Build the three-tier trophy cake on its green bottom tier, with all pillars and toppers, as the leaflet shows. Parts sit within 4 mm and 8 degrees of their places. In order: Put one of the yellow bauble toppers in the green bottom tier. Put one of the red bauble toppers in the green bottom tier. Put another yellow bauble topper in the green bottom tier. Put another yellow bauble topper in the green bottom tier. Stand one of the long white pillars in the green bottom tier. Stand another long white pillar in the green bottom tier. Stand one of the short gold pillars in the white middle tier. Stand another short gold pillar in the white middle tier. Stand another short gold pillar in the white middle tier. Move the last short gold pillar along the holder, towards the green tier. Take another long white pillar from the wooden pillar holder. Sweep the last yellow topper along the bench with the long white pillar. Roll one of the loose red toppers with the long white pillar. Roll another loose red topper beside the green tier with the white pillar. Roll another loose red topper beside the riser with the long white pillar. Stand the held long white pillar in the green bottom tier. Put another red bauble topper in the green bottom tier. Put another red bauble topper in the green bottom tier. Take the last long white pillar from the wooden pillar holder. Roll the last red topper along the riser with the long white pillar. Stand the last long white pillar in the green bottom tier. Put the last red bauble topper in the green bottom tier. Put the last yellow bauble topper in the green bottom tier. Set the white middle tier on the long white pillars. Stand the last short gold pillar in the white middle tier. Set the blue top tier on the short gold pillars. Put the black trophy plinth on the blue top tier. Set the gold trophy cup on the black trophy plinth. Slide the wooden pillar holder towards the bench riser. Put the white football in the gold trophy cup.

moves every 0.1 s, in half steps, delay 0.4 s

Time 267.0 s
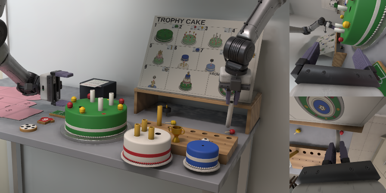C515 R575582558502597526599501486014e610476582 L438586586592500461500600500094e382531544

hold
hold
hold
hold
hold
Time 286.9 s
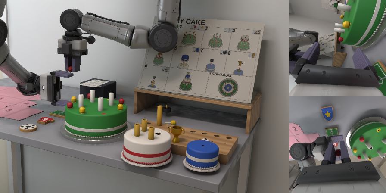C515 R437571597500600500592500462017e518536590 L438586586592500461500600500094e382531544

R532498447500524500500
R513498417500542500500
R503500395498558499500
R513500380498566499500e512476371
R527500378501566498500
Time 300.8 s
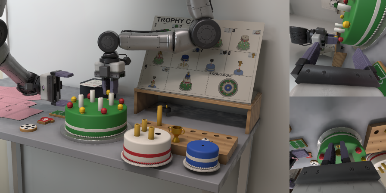C515 R474587582505600496592494462017e552531584 L438586586592500461500600500094e382531544

hold
hold
hold
hold
hold
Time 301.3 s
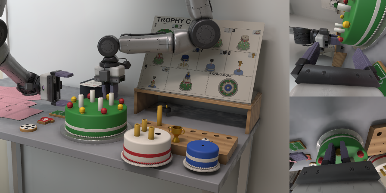C515 R474591582505600496592494462017e552531585 L438586586592500461500600500094e382531544

hold
R502476496 L510478489507500512500
R507454490500502500500 L518456475517502526497
R514446471500506500500 L529440458523502535500
R522448457500508500500 L537432451528502540500
R534448438502510501500 L550436437530504543489
R545448419502510501500e546474440 L562448421531506546473e487470425
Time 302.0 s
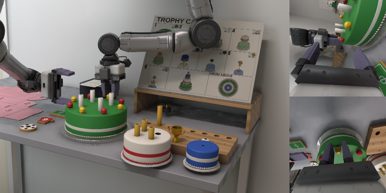C515 R474588582505600496592494461025e552531584 L439583584592507461494600504094e380531542

R552458403502510501500 L574468409530506543500e514478425
R557476394502510501500 L579488403526506539475e535484426
R558492392502508501500 L577500402525506536500e552488427
R560498391502506501500 L577504402525506536477e565486424
R559500389502506501500 L576510401524506538500e578482424
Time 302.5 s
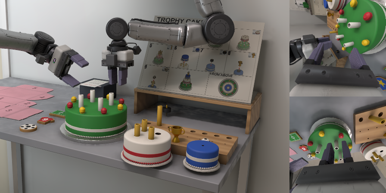C515 R482574566503600496589495454025e561527575 L452568568578552465457585529069e371522521

R558500390500506500500 L575516403523508540485
R560500391500506500500 L567536410525508545500
R560500391501508503500 L561560418529510551500
R560504391501508503500 L550578431528512553500
R557514394500506500500 L538588447526512552500
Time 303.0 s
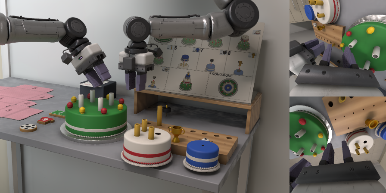C515 R498572537503600498585497448025e574516560 L473569541554581477434558548029e386518501

R552530399500508500500 L523578466522510542500
R550548404502510501500 L512554479516506527500
R545564415501510503500e479502475 L503530488508504517500
R537574431501510503500 L500512496
R527566453502508501500
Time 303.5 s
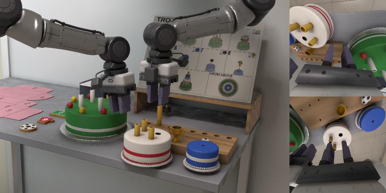C515 R514574509502600498582498442025e582505549 L487587522510599495423511563025e412514490

R515546467500506500500
R508526484
hold
hold
R500500500
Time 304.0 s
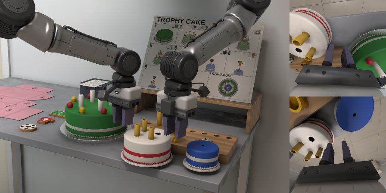C515 R524590490500600500577500436025e576505541 L488593520500600500425500566025e419514491

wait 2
R499502502 L500504500
R498520504 L500522500
R497542505 L502542501
R496556505500502500500 L502554501
R496556503 L502556501
